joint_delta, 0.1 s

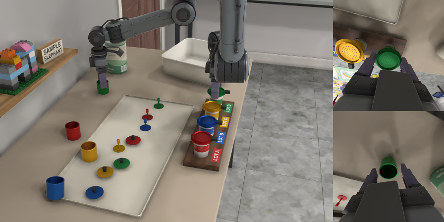R joints 1 1 9 77 -4 -78 -13, 422 -308 52, 0 0 -100, 13 -99 0, 68. L joints -1 7 -106 92 36 -85 48, -30 -84 95, 0 0 -100, -37 -93 0, 72. Torso joints 557. Base. Camera 325 1236 830, -10 -85 -52, -99 12 -1

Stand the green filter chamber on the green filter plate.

R506502497475502519501476 L493500508491496510497493 B500500500
